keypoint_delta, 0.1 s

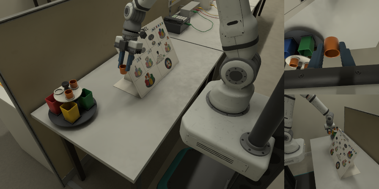R -81 491 741, -23 92 -33, 82 0 -57, 31. Base. Camera 703, 0 66 75, 100 1 0

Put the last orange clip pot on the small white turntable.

R451485483496500514478500508 B500500500
